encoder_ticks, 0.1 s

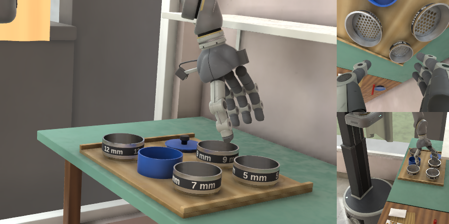R joints -15 49 -10 111 122 -9 -156, 638 -3 149, 32 -20 -93, 67 73 8, 118, tips 0 -72 177, 30 70 178, 0 70 178, -30 70 178. Torso joints 947. Camera 96 -1085 427, 32 92 -22, 95 -32 7
1881,2607,1933,3306,3438,1947,268,118,0,-72,177,30,70,178,0,70,178,-30,70,178,947

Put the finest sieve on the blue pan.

1868,2665,1969,3215,3441,1845,293,119,0,-72,176,30,70,178,0,70,178,-30,70,178,946
